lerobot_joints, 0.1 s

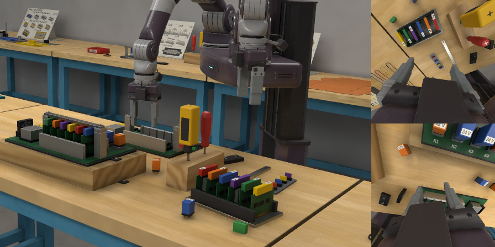R joints -46 50 20 77 0 33 -19, 378 147 985, 0 0 -100, 91 -42 0, 54. L joints 72 10 16 123 0 30 -72, 154 474 1135, 0 0 -100, 0 -100 0, 94. Torso joints 869. Base. Camera 624 1849 1415, -21 -95 -24, -98 21 4
{"right_j1.pos": -46.4, "right_j2.pos": 49.9, "right_j3.pos": 20.0, "right_j4.pos": 76.6, "right_j5.pos": 0.4, "right_j6.pos": 33.3, "right_j7.pos": -19.1, "right_grip.pos": 58, "left_j1.pos": 71.8, "left_j2.pos": 10.4, "left_j3.pos": 16.0, "left_j4.pos": 123.2, "left_j5.pos": -0.1, "left_j6.pos": 30.2, "left_j7.pos": -71.8, "left_grip.pos": 100, "t1.pos": 868.9, "forward.pos": 0.0, "left.pos": 0.0, "turn_left.pos": 0.0}

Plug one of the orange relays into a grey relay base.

{"right_j1.pos": -48.9, "right_j2.pos": 53.2, "right_j3.pos": 18.5, "right_j4.pos": 72.6, "right_j5.pos": 0.9, "right_j6.pos": 35.3, "right_j7.pos": -36.4, "right_grip.pos": 58, "left_j1.pos": 71.8, "left_j2.pos": 10.4, "left_j3.pos": 16.0, "left_j4.pos": 123.2, "left_j5.pos": -0.1, "left_j6.pos": 30.2, "left_j7.pos": -71.8, "left_grip.pos": 100, "t1.pos": 868.9, "forward.pos": 0.0, "left.pos": 0.0, "turn_left.pos": 0.0}
